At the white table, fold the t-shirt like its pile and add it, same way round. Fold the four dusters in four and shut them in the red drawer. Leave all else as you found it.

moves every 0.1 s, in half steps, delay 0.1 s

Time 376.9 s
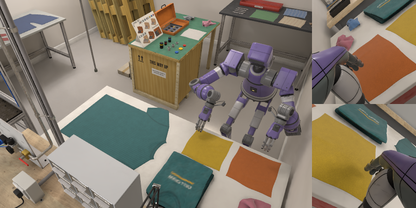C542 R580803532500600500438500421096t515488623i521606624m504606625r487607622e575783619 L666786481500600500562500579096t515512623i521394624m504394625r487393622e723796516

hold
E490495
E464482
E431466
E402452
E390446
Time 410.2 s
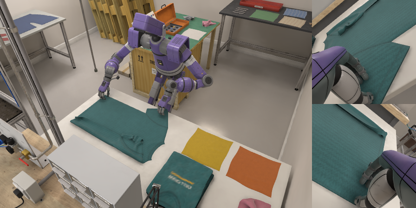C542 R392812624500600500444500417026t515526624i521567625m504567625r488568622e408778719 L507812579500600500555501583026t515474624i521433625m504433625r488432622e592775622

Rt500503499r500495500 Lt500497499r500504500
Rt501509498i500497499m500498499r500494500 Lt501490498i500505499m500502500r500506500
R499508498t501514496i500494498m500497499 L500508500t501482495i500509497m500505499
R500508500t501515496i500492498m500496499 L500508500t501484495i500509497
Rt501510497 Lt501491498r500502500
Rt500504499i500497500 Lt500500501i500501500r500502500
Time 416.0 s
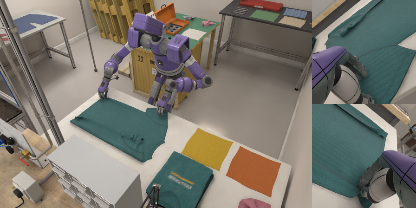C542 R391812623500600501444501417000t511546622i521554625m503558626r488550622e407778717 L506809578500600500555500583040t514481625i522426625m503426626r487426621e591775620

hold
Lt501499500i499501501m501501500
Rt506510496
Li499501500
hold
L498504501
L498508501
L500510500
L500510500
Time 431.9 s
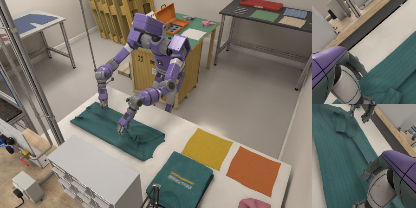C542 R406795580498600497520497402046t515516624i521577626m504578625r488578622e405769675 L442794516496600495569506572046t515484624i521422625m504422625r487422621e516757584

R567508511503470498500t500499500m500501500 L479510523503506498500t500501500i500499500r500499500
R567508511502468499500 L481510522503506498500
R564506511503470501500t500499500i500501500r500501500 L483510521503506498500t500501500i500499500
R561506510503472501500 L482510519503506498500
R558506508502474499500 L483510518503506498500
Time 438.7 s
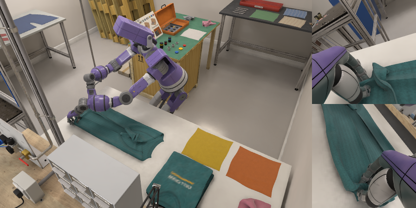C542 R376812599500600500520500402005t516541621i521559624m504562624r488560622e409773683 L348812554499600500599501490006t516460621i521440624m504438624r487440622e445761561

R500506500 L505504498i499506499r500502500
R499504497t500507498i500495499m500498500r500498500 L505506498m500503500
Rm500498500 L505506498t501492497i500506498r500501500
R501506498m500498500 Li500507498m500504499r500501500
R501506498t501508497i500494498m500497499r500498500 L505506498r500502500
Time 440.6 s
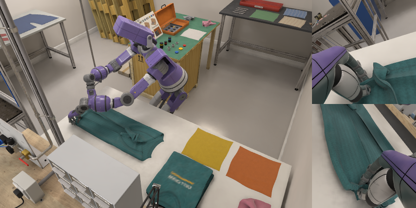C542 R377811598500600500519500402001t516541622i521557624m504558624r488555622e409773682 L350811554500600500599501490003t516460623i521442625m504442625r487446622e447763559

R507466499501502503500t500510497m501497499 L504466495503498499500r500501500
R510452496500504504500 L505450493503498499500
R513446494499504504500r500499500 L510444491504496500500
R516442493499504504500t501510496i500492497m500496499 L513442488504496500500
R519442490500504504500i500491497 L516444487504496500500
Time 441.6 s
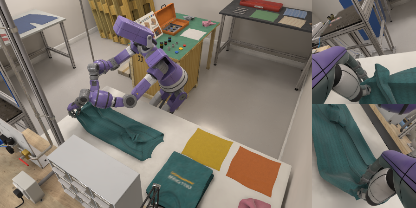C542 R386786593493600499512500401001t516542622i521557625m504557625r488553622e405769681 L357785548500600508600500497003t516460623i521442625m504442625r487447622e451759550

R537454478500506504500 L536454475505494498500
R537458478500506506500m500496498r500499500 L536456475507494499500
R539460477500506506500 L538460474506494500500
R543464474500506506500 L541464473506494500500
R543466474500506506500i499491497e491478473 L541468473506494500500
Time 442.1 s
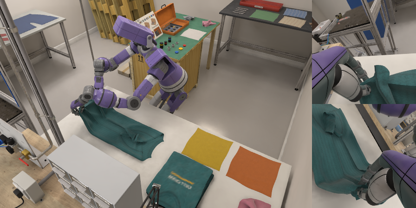C542 R397773586486599500506500400001t516542622i521557625m504557625r488552622e404765672 L369773540499599513600500503003t516460623i521442625m504442625r487447622e459758542

R540472475500506506500e484468481 L540472475507494499500
R532480480499504504500e486470486 L532480480505496498500e523494479
R522486487499502502500e491480490 L520488487504498500500
R512492492e496488494 L511494494
hold
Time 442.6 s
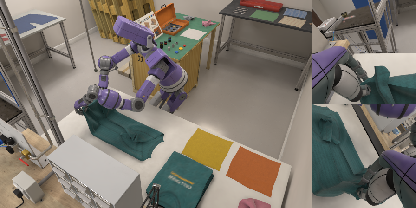C542 R404768581483598500502500400001t516541623i520557625m504557625r488552622e401758668 L376768536499598517600500507003t516460623i521442625m504442625r487447622e464757537

R500500500
hold
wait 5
R505496498499502502500 L505494498
R511488494 L511488494502498501500
R519480490500502504500e491476486 L518480488504498501500
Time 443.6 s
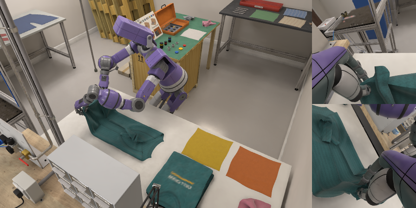C542 R405767581482598500502500400001t516541623i520557625m504557625r488552622e401758668 L377767536499598518600500507003t516460623i521442625m504442625r487447622e464757537

R522476487500504504500e487462484 L521474485504500500500
R525472486500504504500e491466479 L523472486504500500500
R525472486500502504500e498474473 L522472487504500500500
R520480487500502504500e497478480 L520480488504500500500
R514486491e496478490 L513484490
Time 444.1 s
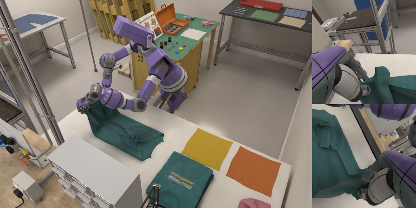C542 R411760578478598501499500400001t516541623i520557625m504557625r488552622e399751663 L382760532498598521600500507003t516460623i521442625m504442625r487447622e467755534

R508492497 L506494496
hold
hold
hold
hold
B498502500
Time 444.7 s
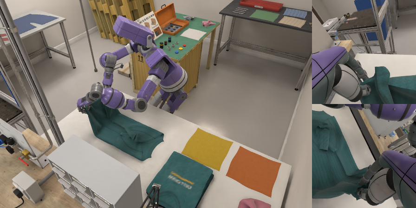C542 R412759577478597501499500400001t516541623i520557625m504557625r488552622e398748661 L383759531498598522600500507003t516460623i521442625m504442625r487447622e468754534

B495507500
B491512500
B488517500
B484522500
B481526500
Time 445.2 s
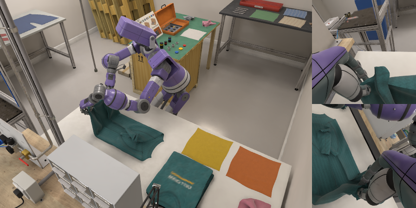C542 R418759573478597500499500400001t516541623i520557625m504557625r488552622e403748658 L389759528499598522600500507003t516460623i521442625m504442625r487447622e472754531

B479529500
B478531500
B476534500
B474536500
B473538500
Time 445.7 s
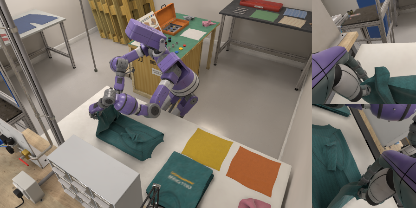C542 R435759562478597500499500400001t516541623i520557625m504557625r488552622e420748647 L406759516499598522600500507003t516460623i521442625m504442625r487447622e489754520

B473538499
B474536499
B474535500
B475534500
B478531500
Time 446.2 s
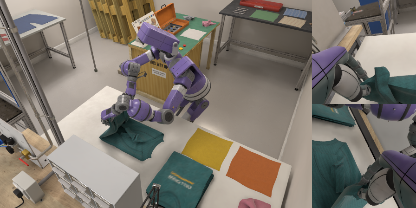C542 R456759549478597501498500400001t516541623i520557625m504557625r488552622e441748634 L427759503498597522600500507003t516460623i521442625m504442625r487447622e509754506

B480528500
B482525500
B485521500
B488516500
B492511500
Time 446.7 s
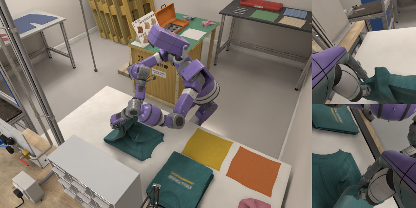C542 R470759539477597501498500400001t516541623i520557625m504557625r488552622e456748624 L441759494498597522600500507003t516460623i521442625m504442625r487447622e524754497

B496506500
hold
hold
hold
hold
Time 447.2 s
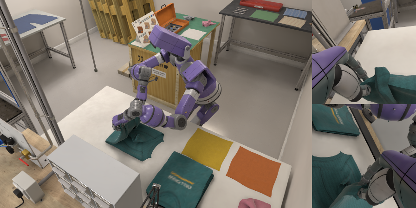C542 R472759538478597501498500400001t516541623i520557625m504557625r488552622e459748622 L443759493499598522600500507003t516460623i521442625m504442625r487447622e528754495

hold
hold
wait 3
R509506495 L509506495
R517514490499502502500 L517514490502500501500
R528522483500504504500 L526522483504500500500
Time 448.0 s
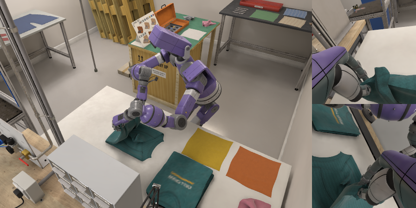C542 R473760538478597501498500400001t516541623i520557625m504557625r488552622e459748622 L444759492499598522600500507003t516460623i521442625m504442625r487447622e528755494

R536530480500504504500 L533530477504500500500
R539536477500506504500i500491497 L538536474506500500500
R540540475500506506500 L540540475506500500500
R540544475500506506500 L539544477506500500500
R539544477500506506500e514504475 L536544475506500500500
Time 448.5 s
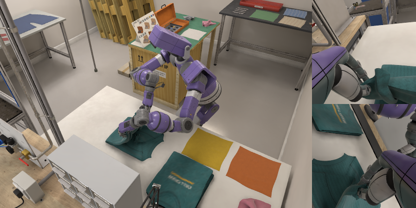C542 R482768532473596502494500400001t516541623i521557625m504557625r488552622e463752615 L453768487498596527600500507003t516460623i521442625m504442625r487447622e538760492

R537544478500506506500e504482478 L535546477506500500500
R534546479500506506500e501472477 L534548479506500500500
R533550481500504504500e505472472 L532550480506500500500
R531552482500504504500e511486472 L532550480504500500500
R529552481500506506500 L530552480504500500500
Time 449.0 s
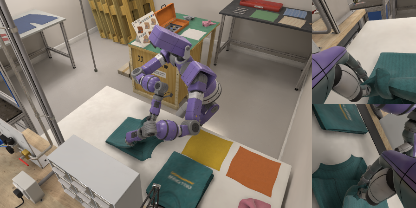C542 R491781526468595504488500401001t516541623i521557625m504557625r488552622e465749608 L462781481498595532600500507003t516460623i521442625m504442625r487447622e549766493

R528556483500506506500e534532475 L528556483506500500500
R523556485502506505500e533540481 L523556485506500500500
R520556488502506505500e536546486 L518558488506500500500
R514556491500506506500e536552495 L512556492506500500500
R511552494500504506500e534550501 L509552493504500500500
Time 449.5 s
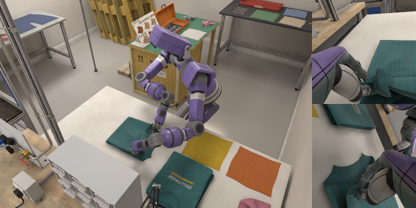C542 R498796522463593507483501402001t516541623i521557625m504557625r488552622e473756602 L469796476497593538600500507003t516460623i521442625m504442625r487447622e555770495

R508540497500504504500e529540503 L506540496503500499500
R503528499e520528504 L503528499
R500516500e509514504 L502516501502498501500
R500506500
L500500500500500500500
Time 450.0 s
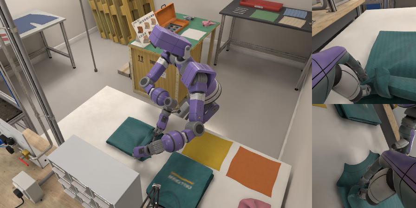C542 R499805521460591509480500402001t516541623i521557625m504557625r488552622e480765602 L471805476497591541600500507003t516460623i521442625m504442625r487447622e556773497

hold
hold
hold
Rt501510496i499492497m500496499e504506500 L501498498t501490496
R501500498t500502499i500497499m500499500r500504500 Lt500491497i500508498m501504499
R503500499t499495501i500502500m500502500r500507500e508510501 L503500499t500494498i500505498m501502499r500499500
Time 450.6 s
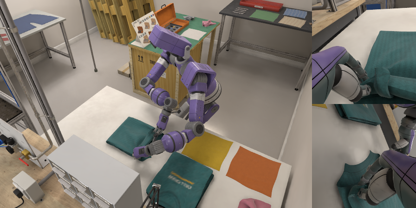C542 R500805521460591508480500402001t516541623i521557625m504557625r488553622e480766603 L471805475497591540600500507003t516460623i521442625m504442625r487447622e556773497

R503498499t499492501i500504500m500503500r500508500 L503500499t500502500i500500499m500499500r500494500
Rt499489501i500507500m500507500r500508500 Lt499508501i500495500m500495500r500491500
R501500498t500494501i500504500m500503500r500503500 L501498498t499506501i500496500m500497500r500493500
R501500498t500494500i500506500m500506500r500506500 Lt499511501i500492501m500493500r500492500
R503498499t500497500i500503500m500503500r500504500 L503500497t500504500i500497500m500498500r500497500
